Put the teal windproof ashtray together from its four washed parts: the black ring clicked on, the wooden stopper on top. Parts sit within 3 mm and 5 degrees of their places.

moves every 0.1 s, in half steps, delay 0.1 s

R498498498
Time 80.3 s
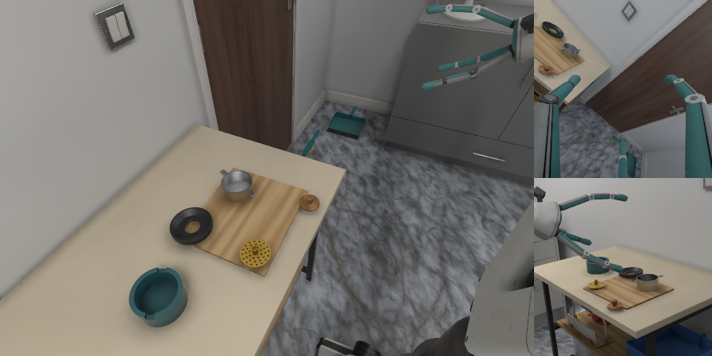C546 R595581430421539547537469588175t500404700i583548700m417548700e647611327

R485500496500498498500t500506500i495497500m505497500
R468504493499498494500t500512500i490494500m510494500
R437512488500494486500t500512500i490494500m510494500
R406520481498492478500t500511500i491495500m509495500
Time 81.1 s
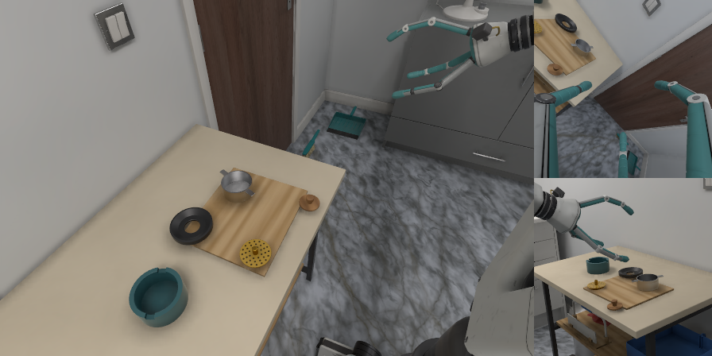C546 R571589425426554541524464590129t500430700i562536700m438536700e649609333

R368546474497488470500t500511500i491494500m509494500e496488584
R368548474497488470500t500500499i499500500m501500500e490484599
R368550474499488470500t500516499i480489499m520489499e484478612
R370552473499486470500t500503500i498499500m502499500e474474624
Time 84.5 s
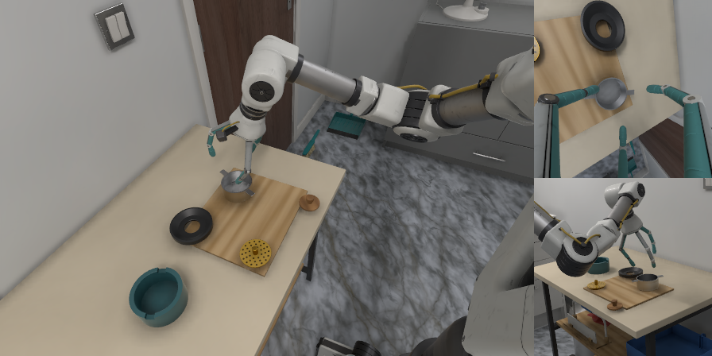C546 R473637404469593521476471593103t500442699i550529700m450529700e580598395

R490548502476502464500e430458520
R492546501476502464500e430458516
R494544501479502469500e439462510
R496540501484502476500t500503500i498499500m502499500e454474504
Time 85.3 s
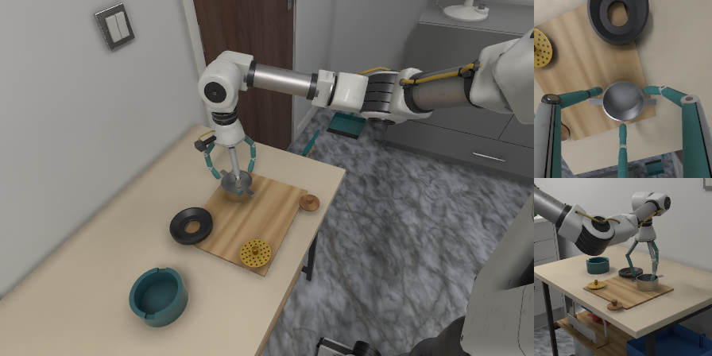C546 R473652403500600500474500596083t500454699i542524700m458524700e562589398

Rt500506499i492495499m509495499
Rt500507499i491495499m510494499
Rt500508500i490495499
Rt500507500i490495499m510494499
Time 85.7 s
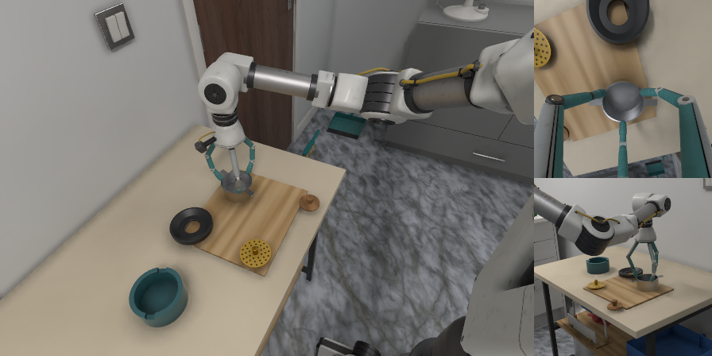C546 R473653403500600500474500596073t500459699i538521699m462522699e562589398

Rt500508499i489494498m512493498
Rt500509499i487493498m514492498
R499492496500502500500t500510499i486492498m515491498
R499472494500506500500t500512498i484491497m517490497
R493442481500514500500t500513498i483490497m518490497e490480512
R483410458500524500500t500514498i481489497m520489497e477456522
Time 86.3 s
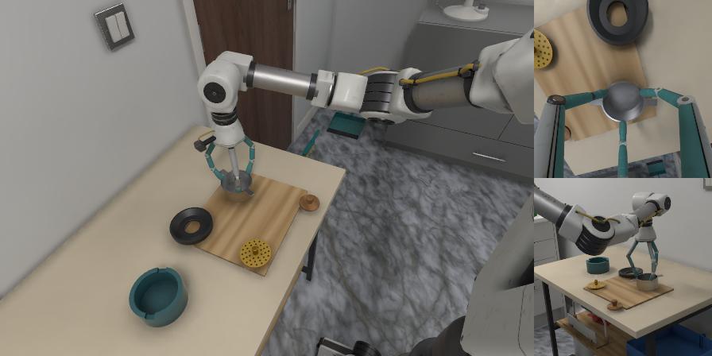C546 R473651403500600500475500597073t500459699i538521699m462522699e562589398

R472400430500532500500t500515497i480488496m521488496e464440524
R462408405500538500500t500516497i478488496m522487496e449434521
R455424388500540500500t500518497i476487495m524486495e439436510
R449442377500542500500t500519496i475486494m525485494e428446496
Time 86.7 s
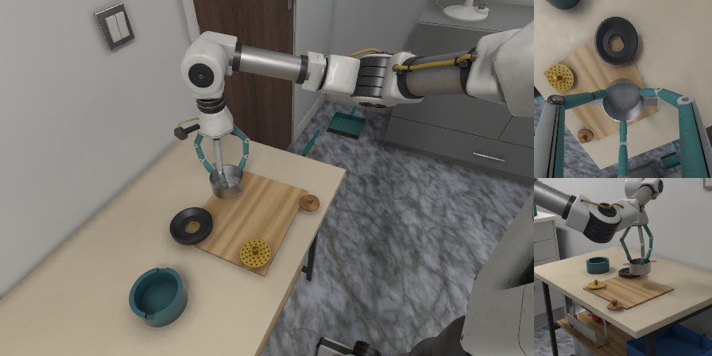C546 R468636391500600500494500600073t500459699i538522699m462522699e556580402

R446456371500542500500e422454483
R445466367500542500500e420468469
R445476365498542500500e416470461
R445484363498540500500e416482449
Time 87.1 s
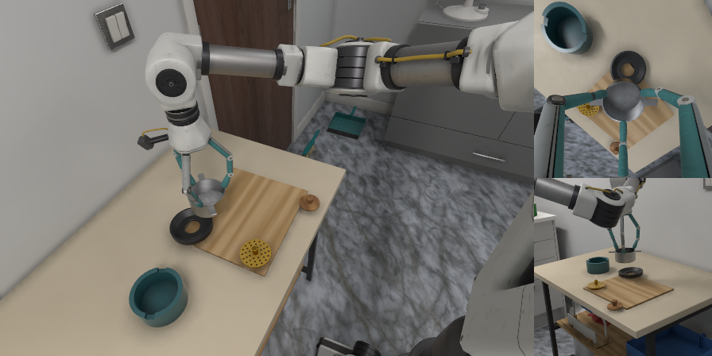C546 R459629370500600500518500598073t500460699i538522699m462523699e543572399

R445492363498540500500
R445500363500540500500
R446506371500536500500
R452514380500528500500
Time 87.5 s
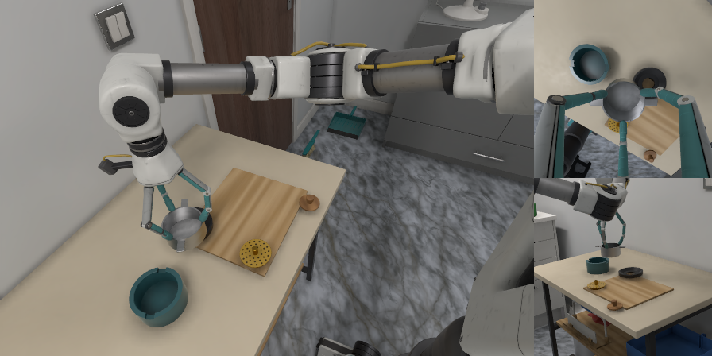C546 R449628348500600500540500592073t500460699i538522699m462523699e529570389

R461516401500518502500
R471516426500510502500
R482512452
R492506475
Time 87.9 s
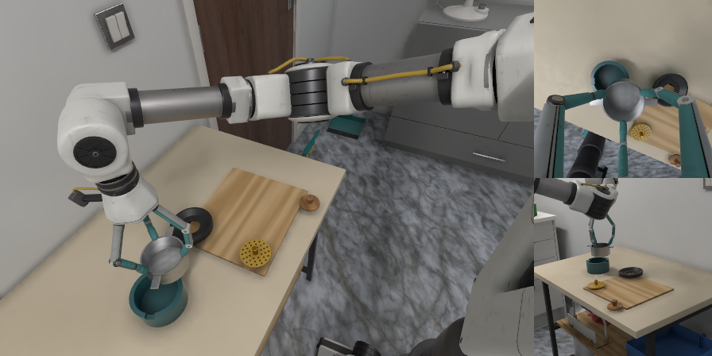C546 R442631331500600500550500587073t500460699i538522699m462523699e519572376

hold
hold
hold
R492504487
R484510478
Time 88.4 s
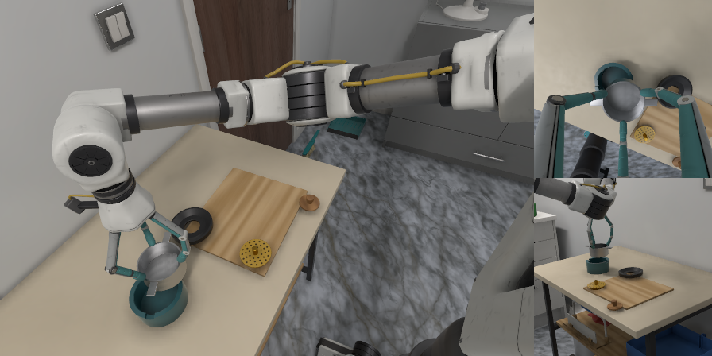C546 R442632330500600500550500587073t500460699i538522699m462523699e518572376

R474518466502498500500
R469522461e472504454
R472526464
R479530473
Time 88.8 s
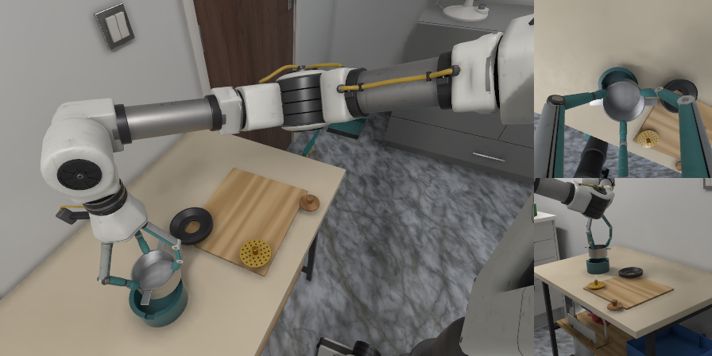C546 R438635326500600500549500587073t500460699i538522699m462523699e515572371

R489532484
R496532490
R499534494
R502534498
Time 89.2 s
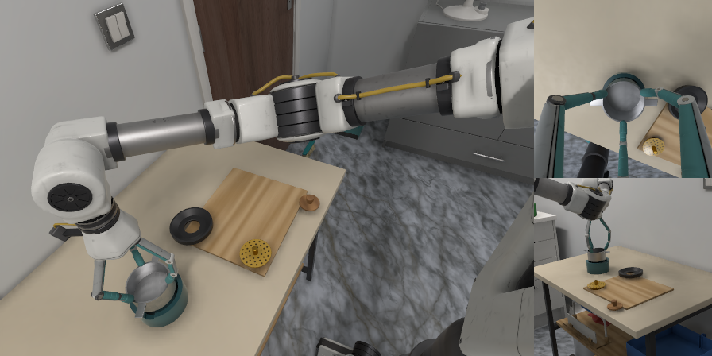C546 R435641323500600500549500587073t500460699i538522699m462523699e514574366

R502534498
R500536498
R500534498
R501532496
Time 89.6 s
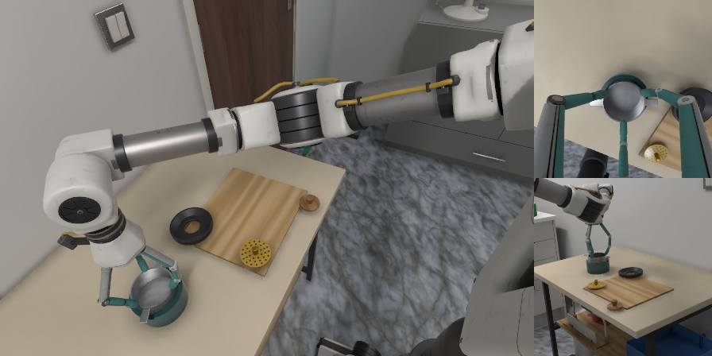C546 R436647323500600501549499587073t500460698i538523699m462523699e514576365

R501524496
R501516496
hold
hold
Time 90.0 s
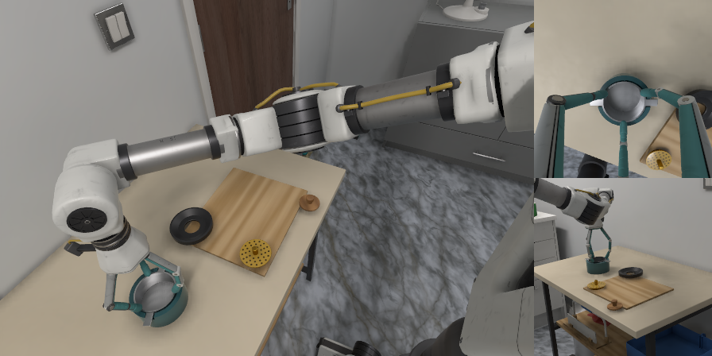C546 R436651323500600501549499587073t500460698i538523699m462523699e515578365

hold
R500498498
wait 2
Rt500516497i477486495m524485495
Rt500508500i486491498m515490498
Rt500499501i496497500m504496500
Rt500496501i500499500m501499500
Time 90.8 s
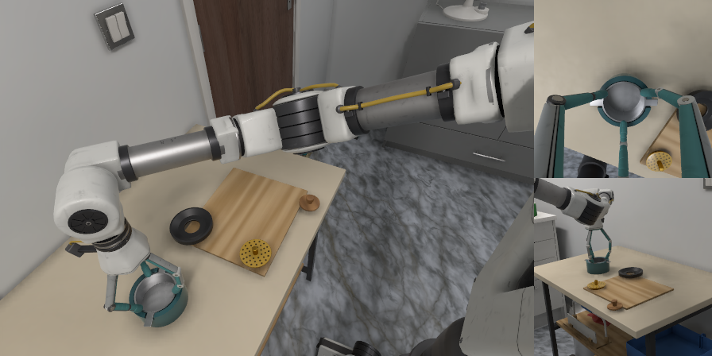C546 R436652323500600501549499587073t500460698i538522699m462523699e515578365

Rm501499500
Rt500496501m501499500
Rt500495501
hold
R501496496t500494500m502498499
R504482497502498502500
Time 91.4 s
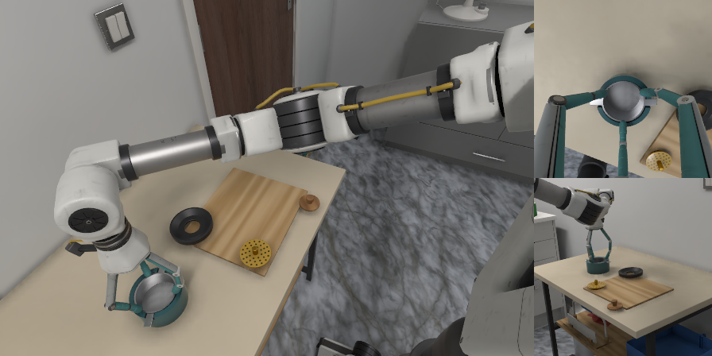C546 R436651323500600500549500587073t500459700i538522699m461522700e515578365

R510464500503498504500t500501500i498499500m500499500
R535446512506496509500t500512500i493496500m499501500
R563436526507492515500t500512500i490494500e554506578
R590440540508490521500t500512500i490494500m499501500
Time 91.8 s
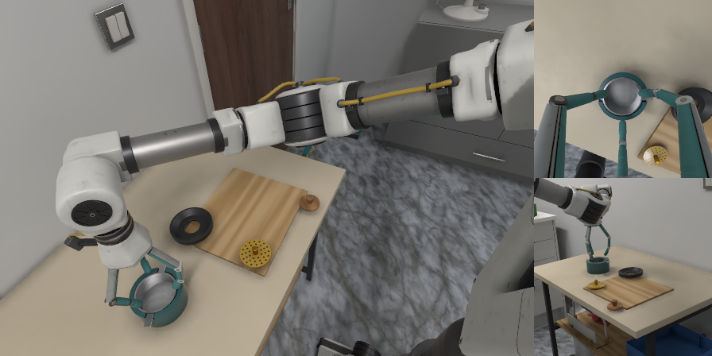C546 R439644325495600503547500588064t500465700i532518699m462522699e519577372

R608454549508490523500t500512500i490494500
R616470553508490523500t500502499i498499499m503498500
R621480555508488523500t500507498i490495498m514492499
R623492554508488523500t500503500i497498500m504498500
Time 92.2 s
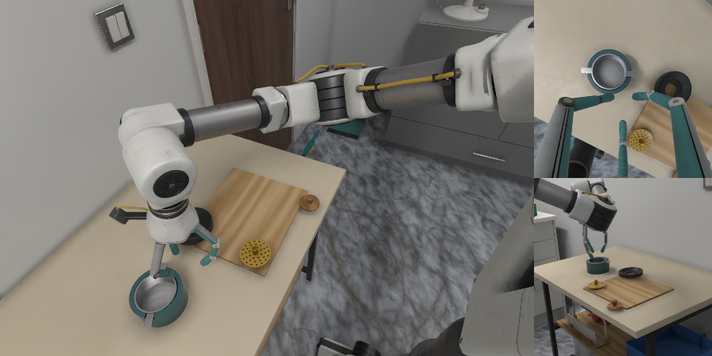C546 R454638334482598506542502591052t500473699i524514699m464521699e531579386

R623500554508488523500t500503501m504498501e640506584
R620506553507490519500t500500501i500500501m505497501e644504575
R616512551507492517500m510494500
R603518548504494512500t500502500m502499500
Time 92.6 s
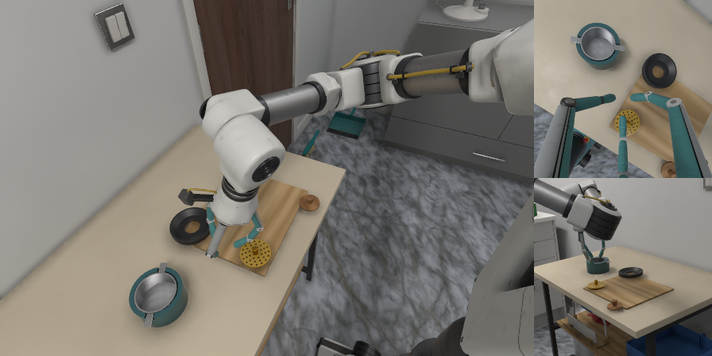C546 R476639345467594509535503594037t500477699i520511699m475514700e560580403

R590522542t500509498i489494497m508495497
R568522531t500499500i500500501m502499500
R548518520t500497501i503502501m503498501
R526512510t500495501m501500501
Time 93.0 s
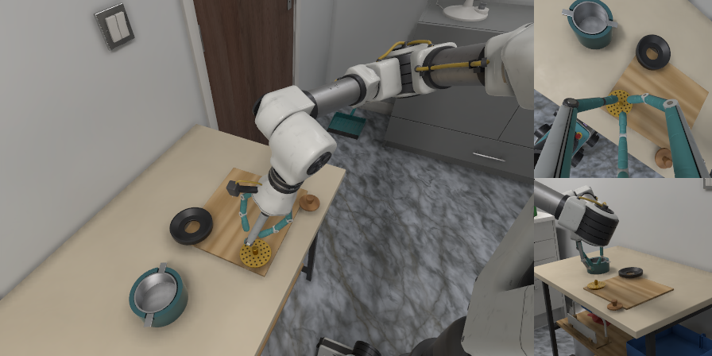C546 R489642351464593509534504594031t500479699i517510699m479512699e575578409

Rm502499500
hold
hold
hold
R493514495498500486500
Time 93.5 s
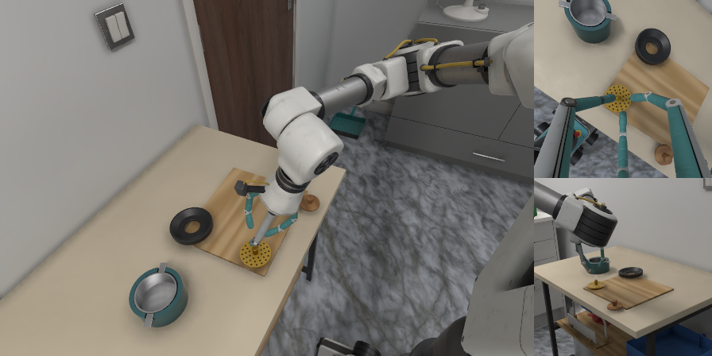C546 R490643352465593509534504594032t500477699i520511700m481511699e577578409

R485530494493500473500
R477544494489500461500
R477550496489500457500
R481550495489500457500
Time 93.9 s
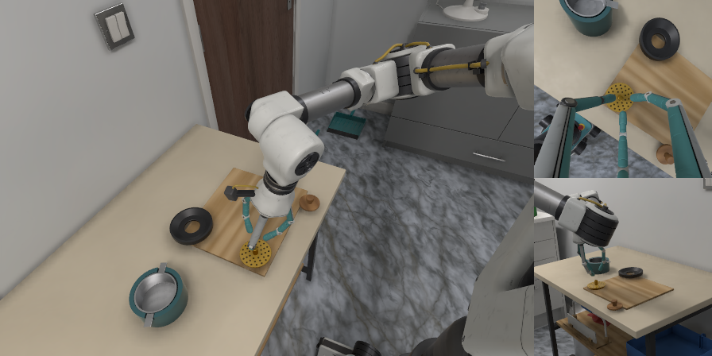C546 R489648351476597506534502594032t500477699i520511700m481511699e571579407

R485548496490500463500t500503500i497499500m502499500
R491540497494500475500t500505500i495497500m504498500
R496530499t500505500m504498500
R502516498t500505500i496497500m504498500
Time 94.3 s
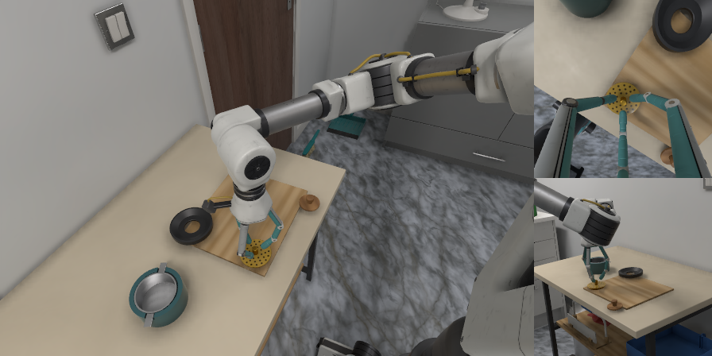C546 R487657351499600500534500594025t500481699i516509700m483510699e560583402

Rt500505500i496497500m504498500
R502502498500500500500t500505500i495497500m504498500
Rt500505500i495498500m504498500
Rt500504500i495498500m504497500
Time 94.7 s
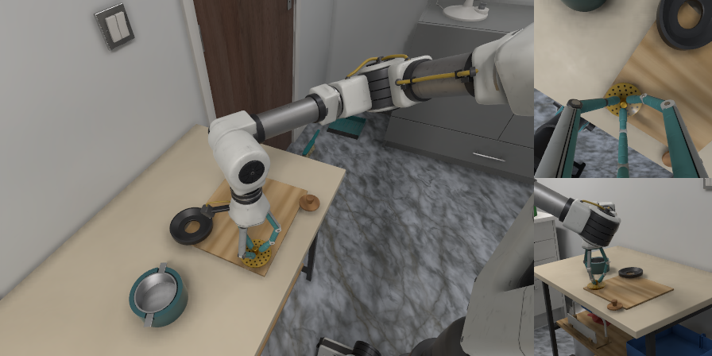C546 R488659351500600500534500594013t500488699i511506700m488507699e560583402

Rt500501500i500500499m504497500
Rt500504498i493496497m505497498
Rt500512496i484491493m514492494
Rt500514494i481489492m516491492
R499494496t500513495
R499476496500498500500m516491493
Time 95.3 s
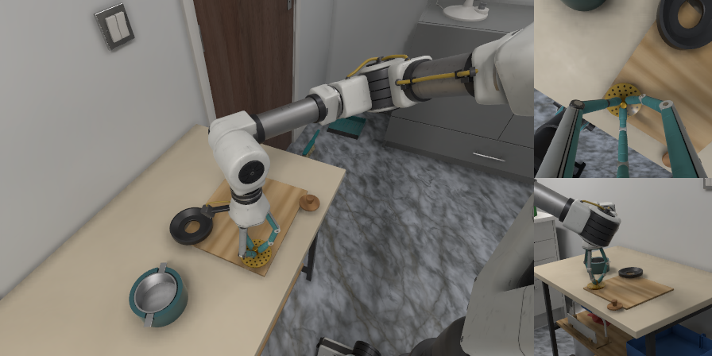C546 R488659351500600500534500594009t500491699i510506699m490506699e560583402

R493454493500496500500t500511496
R477426486500492500500
R457406475500488500500
R431406461500484500500t500513495i479488491m519490492
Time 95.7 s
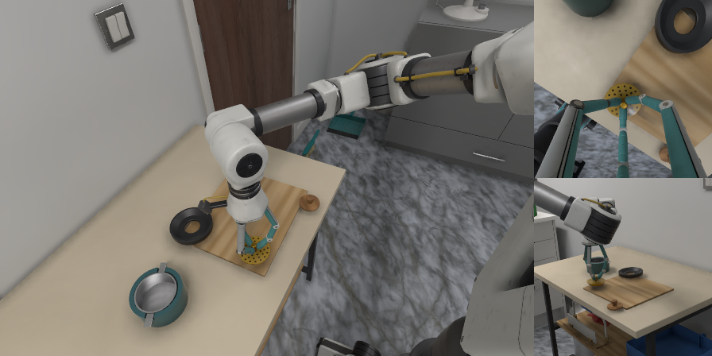C546 R486651350500600500532500595009t500491699i510506699m490506699e556579402

R408418448500482500500t500515494i477487489m521488490
R393440441500482500500t500517493i475486488m523487489
R386458436500482500500
R381476433502482500500
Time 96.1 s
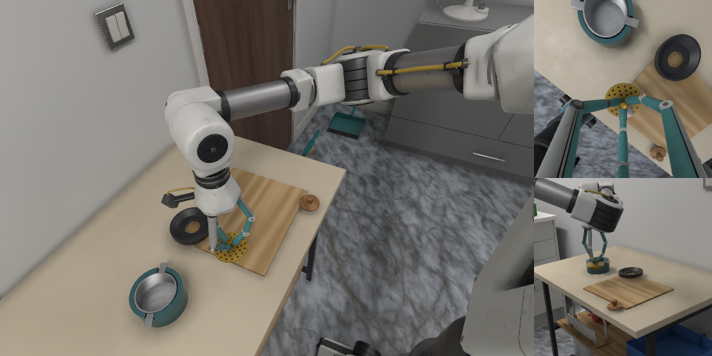C546 R473639343500600499523500597008t500491698i510505699m490506699e543575397

R381492433502482500500t500516494
R388506438500484502500
R402516446500488502500
R426520458500492502500e451502437
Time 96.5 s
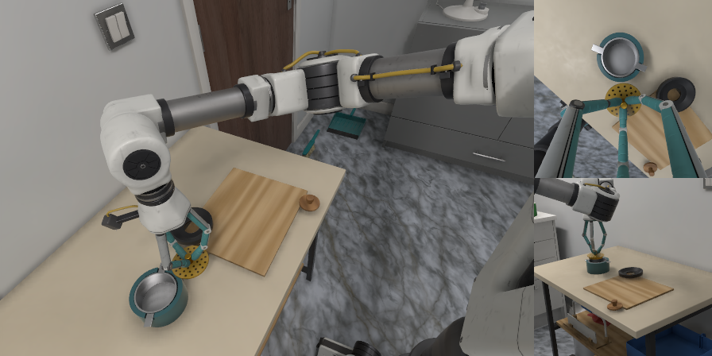C546 R451638331501600500512500599008t500492698i510505699m490506699e521571381

R448518470
R473512482
R488506492
Rm524488489
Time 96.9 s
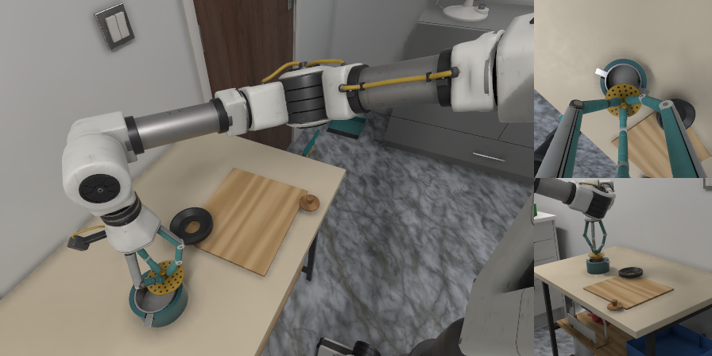C546 R443641327501600500510500600008t500492698i510505699m490506699e517572375

hold
hold
R493500493500500502500
R484504489
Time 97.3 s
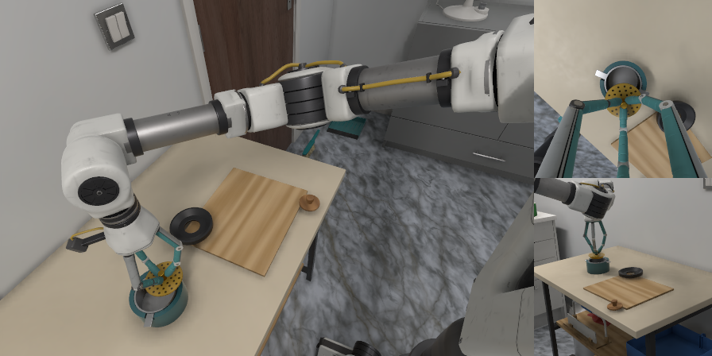C546 R442641326501600500510500600008t500492698i510505699m491506699e517572374

R475508484502500502500
R470512481i474487488
R473516482504500501500
R480518487
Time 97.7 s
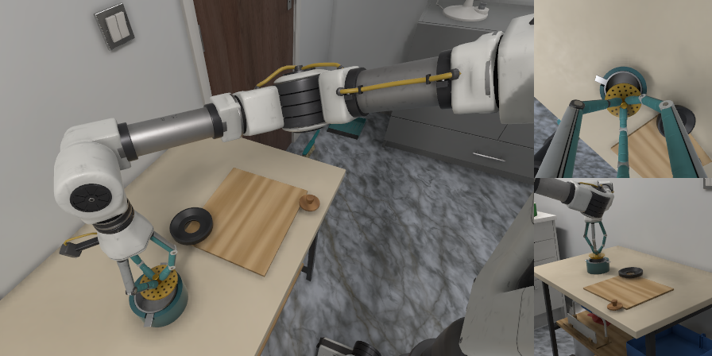C546 R438643324500600501510499600008t500492698i510506699m491506699e514571370

R488522492
R495526495
R499530496
R501530496
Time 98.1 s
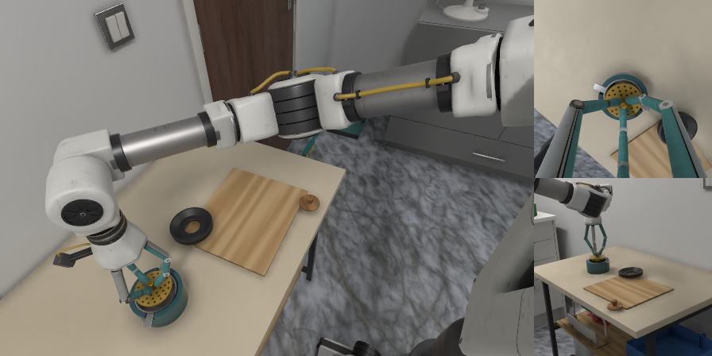C546 R436647323500600502510498600008t500492698i510506699m491506699e513572368

R502530498
R502530498
R500530498
R502530498
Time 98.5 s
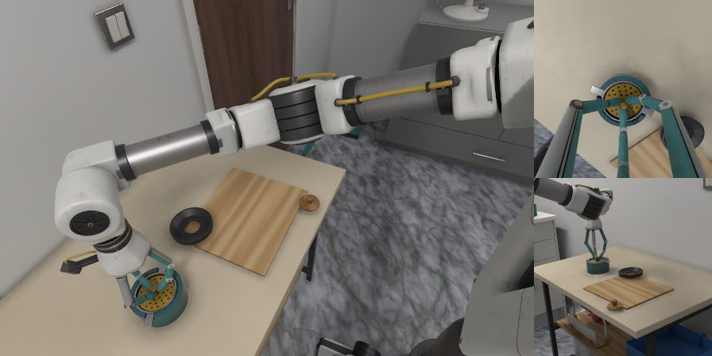C546 R436653323500600502510498600008t500492698i510506699m491506699e514575366

R500524498t500515495m525488488
R502516498
hold
hold
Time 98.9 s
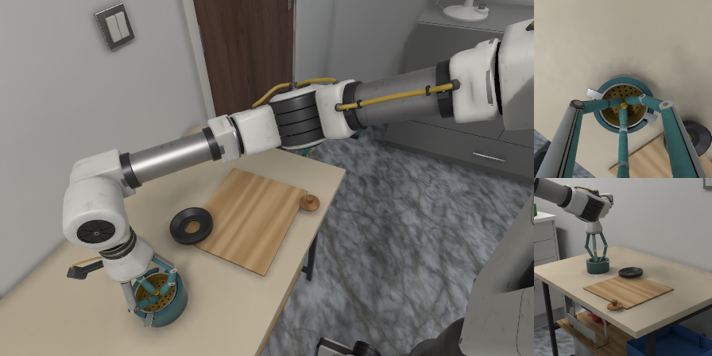C546 R436657323499600502510498600008t500492698i510506699m491506699e514576365

hold
hold
Rt500508497i486493495m513494495
Rt500499500i500500501m500500501
Ri501500500m499500500
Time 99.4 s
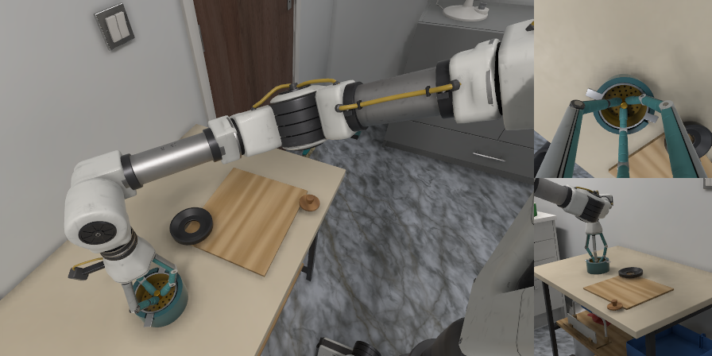C546 R436657323499600502510498600010t500491699i511506700m490507699e514576365

R500498498t500499500i501501500m499501500
Rt500498500i501501499m499501499
Ri502501499m498501499
Rt500498500
Rt500498500
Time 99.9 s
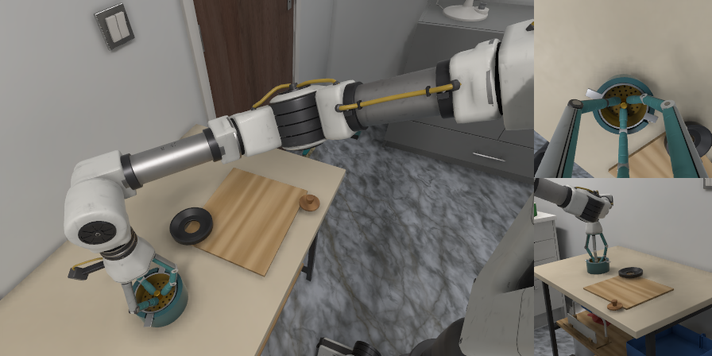C546 R436657323499600502510498600015t500488699i513507699m487508699e514576365

Rt500497500
Rm500500501
hold
Rt500499501
hold
Rm499500500
R502494498
R502478498
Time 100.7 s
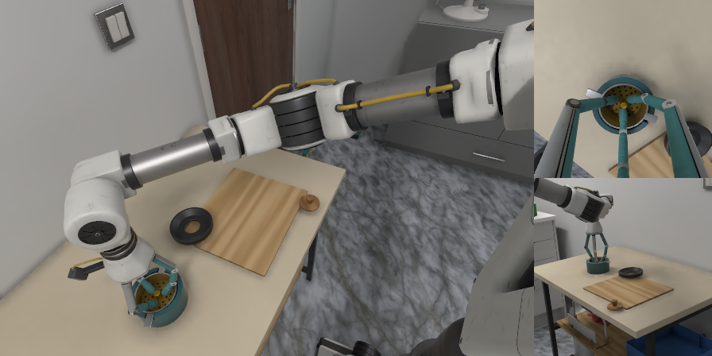C546 R436657323499600502510498600019t500484700i514508699m486508700e514576365

R502456500500500502500t500498500i502501501m498501500
R508426511502504512500t500492500i507504501m493504500
R515406528506506521500t500487500i512507500m489506500e534480569
R526406560507508531500t500484500i514508500m486508500
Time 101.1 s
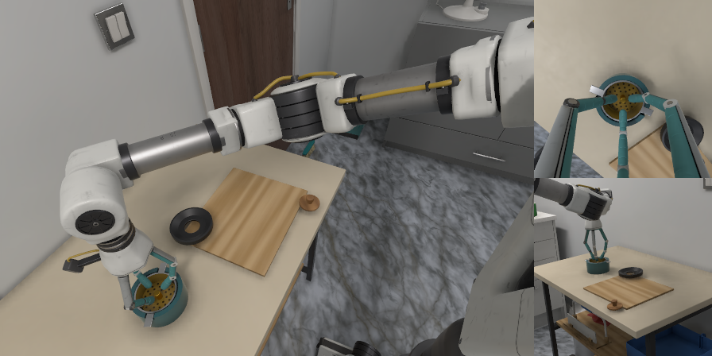C546 R436647325494600503511498599035t500476700i521512700m479512700e516573372

R535422587508510535500t500484500i515509500m485508500
R543448608508512537500t500484500i515509500m485509500
R546468618508512537500t500483500i515509500m485509500
R547486624508510537500t500483500i515509500m485509500
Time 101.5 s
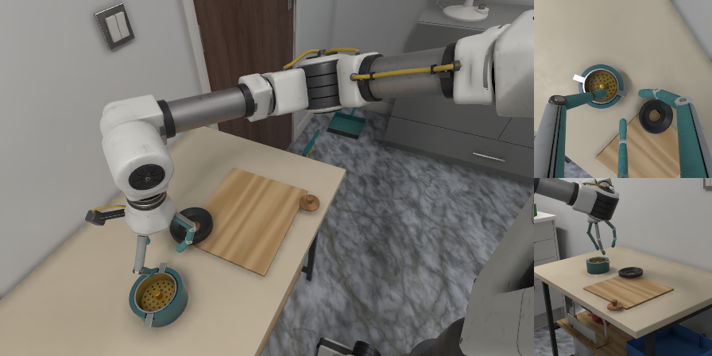C546 R440637340476597508517496598074t500456700i538522700m463522700e526571386

R545500624508510533500t500483500i515509500m485508500
R540512615506506523500t500484500i515508500m485508500
R533520600t500488499i511506499m489506499
R523524575
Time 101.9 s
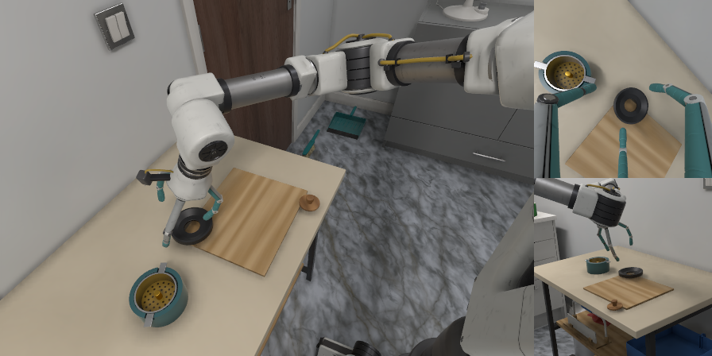C546 R446637361459591513523496597119t500434700i557533700m443533700e547571402

R515522552t500498500m498501500
R509514527
hold
R502502502
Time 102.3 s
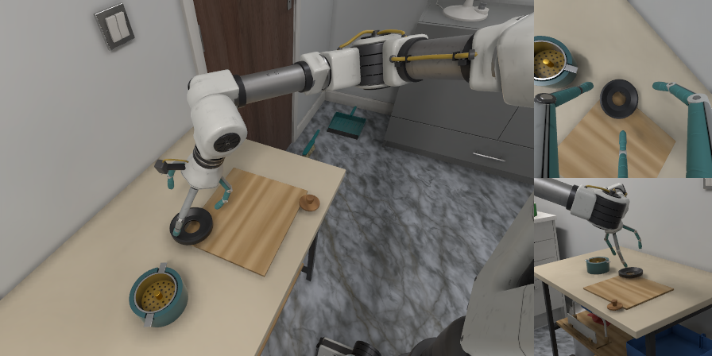C546 R449641370459590513523496597127t500430700i561535699m439535700e555572406

hold
hold
hold
R492512499496500488500
R484528503492500477500
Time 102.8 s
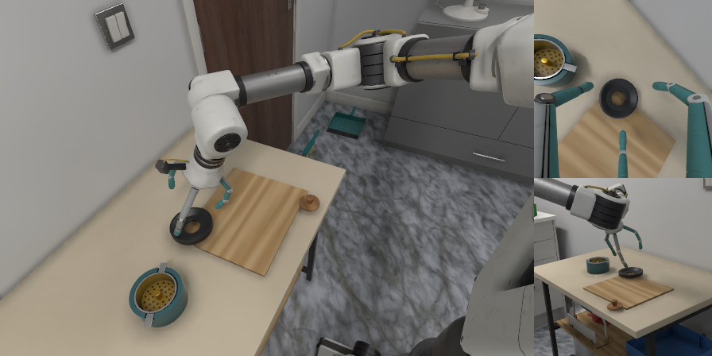C546 R449641370459590513523496597127t500430700i561535699m439535700e554572406

R477542506488500465500
R473550507487500460500
R475552506487500458500
R476552504487500458500
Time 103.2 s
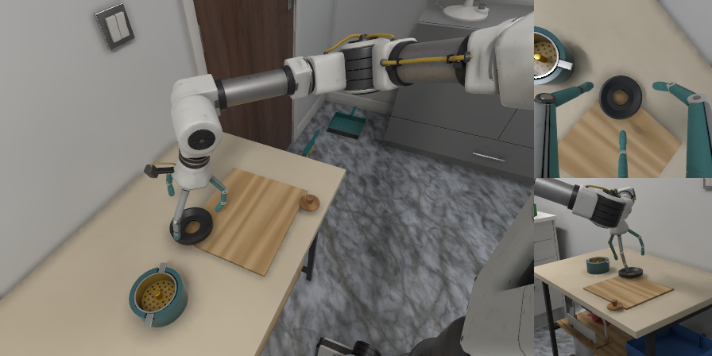C546 R446649371478597507522498597127t500430700i561535699m439535700e543572399

R484550503488500464500
R490546500491500471500t500502500i497498501m502499500
R498538498t500508500i492495501m507496500
R500526498t500511500i489494500m510494500
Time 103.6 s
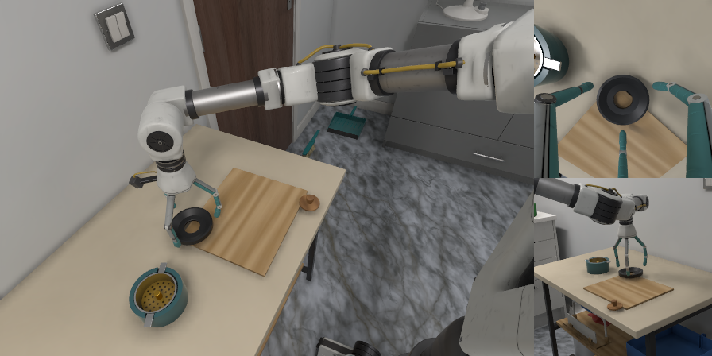C546 R445657371497600501522500598126t500430700i560535699m440535700e533573392

R502516500t500511500i490495500m510494500
Rt500511500i501501500m509495500
Rt500514499i481489499m520489499
Rt500536495i452472490m547473491
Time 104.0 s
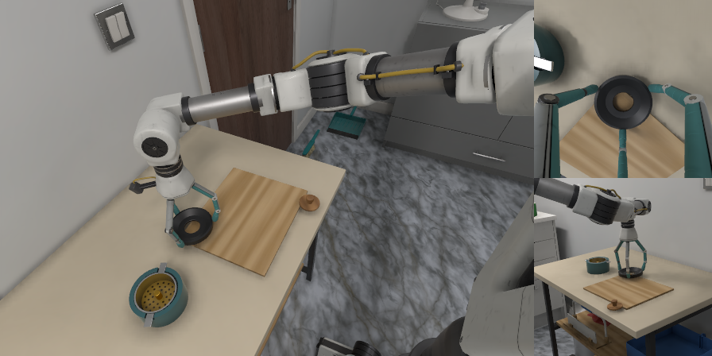C546 R445661371500600500522500598108t500441700i553531700m448530699e531573390

Rt500556487i428458474m571459475
Rt500557486i427458472m573458473
Ri427457472
R502500498
R501488496m573459473
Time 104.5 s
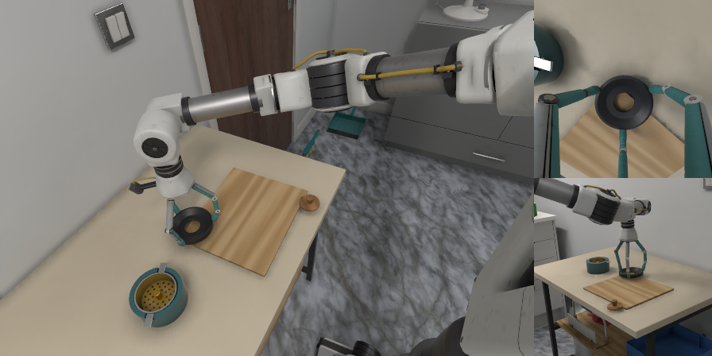C546 R445661371500600500522500598104t500444699i551531699m449530699e531573389

R501468496500502500500
R499438484500504500500
R496408464500506500500e491474508
R495398432500508500500
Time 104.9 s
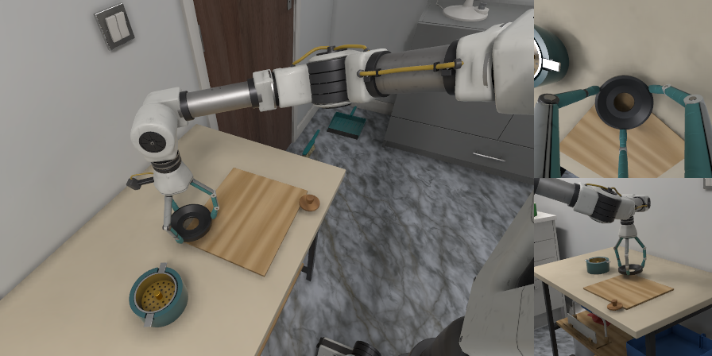C546 R445653370500600500524500597104t500444699i551530700m449530699e531571391

R492408404500510500500
R488430380500510500500
R488458366500510498500
R487482364500510498500
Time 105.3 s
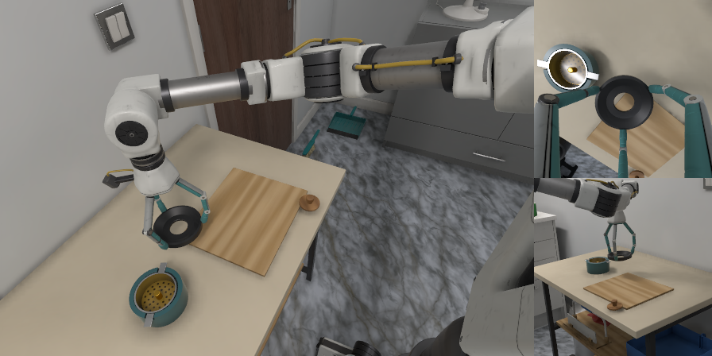C546 R443641352500600500529500596104t500444699i551530700m449530699e525568387

R489502372500510500500
R492512394
R495518420
R496516450
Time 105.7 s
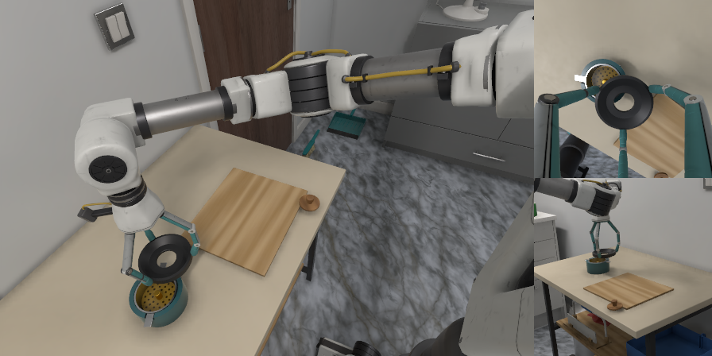C546 R441641335500600500533500594104t500444699i551530700m449530699e520569380

R500510474m573460473
hold
hold
hold
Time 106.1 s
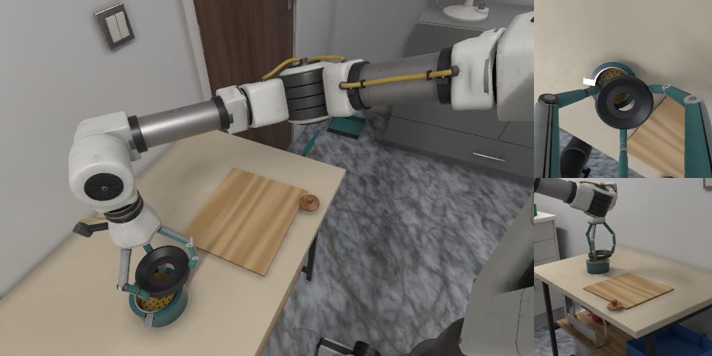C546 R441643330500600500533500594104t500444699i551530700m449530699e518570376

R500498498
R499498496
R494500489
R488504478
R480508467
R475510460
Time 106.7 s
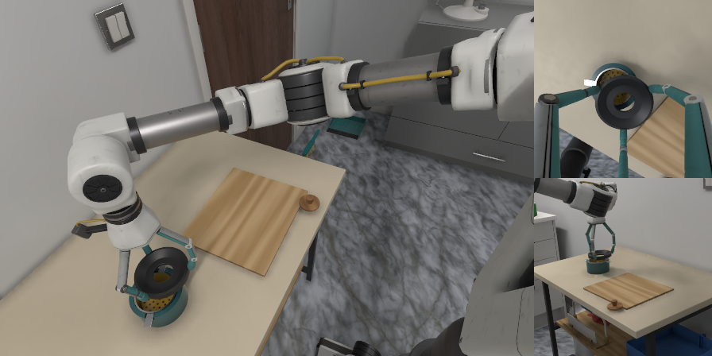C546 R440644329500600500533500594104t500444699i552530700m449530699e516571374

R478514465502500500500
R483514472
R491516485
R496516490e499514484
